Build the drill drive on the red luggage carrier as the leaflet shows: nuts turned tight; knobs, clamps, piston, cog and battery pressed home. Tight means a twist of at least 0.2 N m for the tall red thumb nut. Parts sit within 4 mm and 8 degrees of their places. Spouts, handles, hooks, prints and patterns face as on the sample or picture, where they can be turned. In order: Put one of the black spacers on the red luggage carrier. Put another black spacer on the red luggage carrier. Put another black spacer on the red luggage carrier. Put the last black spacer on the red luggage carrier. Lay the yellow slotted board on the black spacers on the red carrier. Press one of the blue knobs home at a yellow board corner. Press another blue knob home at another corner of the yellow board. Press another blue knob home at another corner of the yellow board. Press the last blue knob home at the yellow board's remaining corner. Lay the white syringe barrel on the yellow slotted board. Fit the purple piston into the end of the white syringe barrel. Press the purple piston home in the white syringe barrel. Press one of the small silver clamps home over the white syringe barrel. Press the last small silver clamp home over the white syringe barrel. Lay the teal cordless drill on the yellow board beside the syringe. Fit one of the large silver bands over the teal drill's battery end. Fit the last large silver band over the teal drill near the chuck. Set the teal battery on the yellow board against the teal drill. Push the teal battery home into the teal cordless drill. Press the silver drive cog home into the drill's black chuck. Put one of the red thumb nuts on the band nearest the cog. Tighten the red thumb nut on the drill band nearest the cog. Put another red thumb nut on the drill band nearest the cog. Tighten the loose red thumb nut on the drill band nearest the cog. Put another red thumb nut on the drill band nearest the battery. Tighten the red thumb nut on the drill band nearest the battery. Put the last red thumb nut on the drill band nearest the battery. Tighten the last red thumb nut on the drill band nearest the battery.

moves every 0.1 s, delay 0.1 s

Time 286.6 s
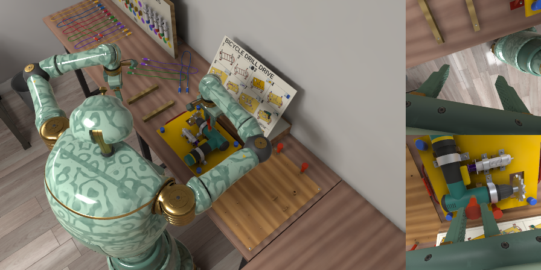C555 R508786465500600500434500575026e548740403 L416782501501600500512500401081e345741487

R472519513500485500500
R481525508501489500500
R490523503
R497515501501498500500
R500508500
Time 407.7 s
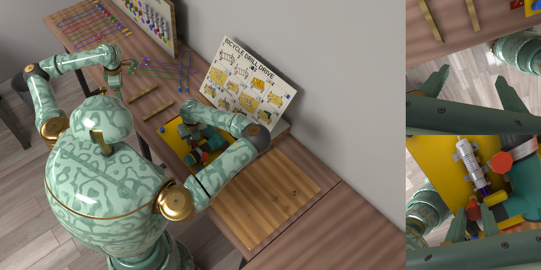C555 R492802450500600501594500534026e545726404 L416782501501600500512500401081e345741487

R499500498499552500500
R499500498499552500500
R499500498499553500500e492484502
R499500498499552500500
R499500498499548500500
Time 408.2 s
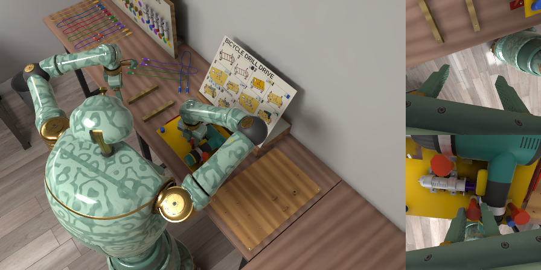C555 R493803450501600501580500440026e541717405 L416782501501600500512500401081e345741487

R498499498500542500500
R498499498500532500500
R498499498500524500500
R498499498500515500500
hold
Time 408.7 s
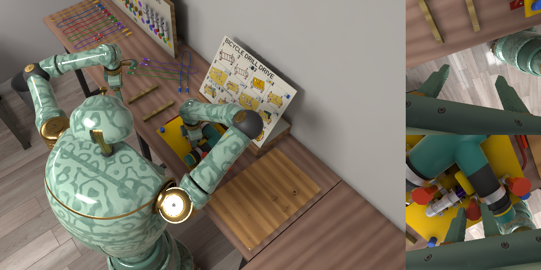C555 R493803450501600501531500405026e537710406 L416782501501600500512500401081e345741487

hold
R498499498499501500511
R499500498
hold
hold
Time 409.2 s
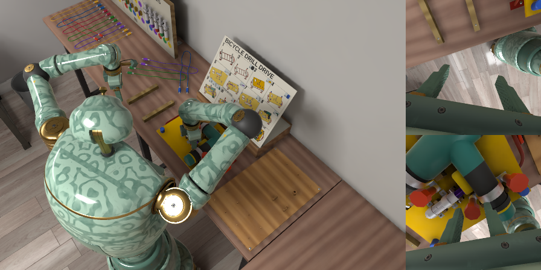C555 R493803449501600500527499404037e536710406 L416782500501600500512500401081e345741487

hold
hold
R500494499
R500486499
R499474499501499501500
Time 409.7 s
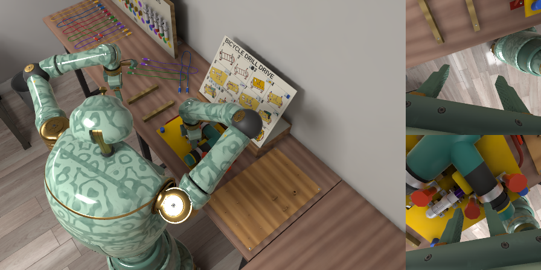C555 R493801449501600500527499404037e536709406 L416782501501600500512500401081e345741487

R498464498500498500500
R494456494500495500500
R488452491500493500500
R484456488500493500500
R483465486499494500500
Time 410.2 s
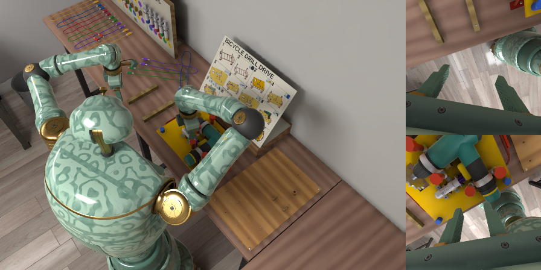C555 R489779447501600501535501406037e535698398 L416782501501600500512500401081e345741487

R486477488499496500500
R491487492500497500500
R495495496
hold
hold
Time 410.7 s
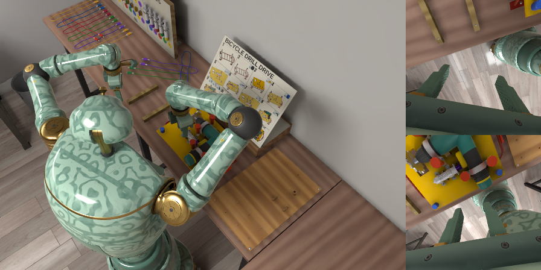C555 R484771442501600501540500408037e532692394 L416782500501600500512500401081e345741487

R500499500
hold
hold
hold
hold
hold
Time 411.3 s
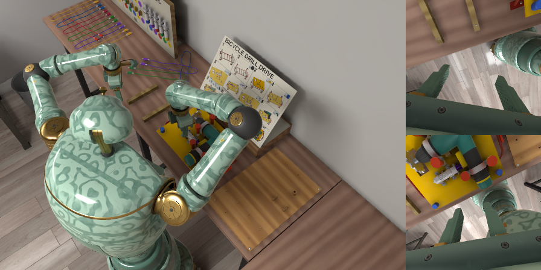C555 R484771442501600500540500408037e532692394 L416782501501600500512500401081e345741487

hold
hold
hold
hold
hold
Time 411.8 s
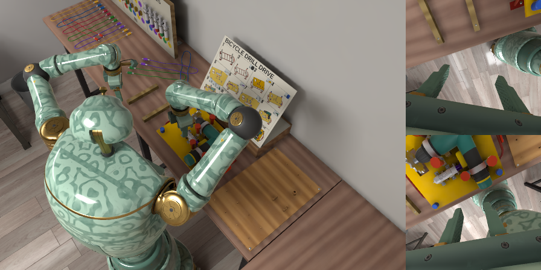C555 R484771442501600500540500408037e532692394 L416782501501600500512500401081e345741487

done
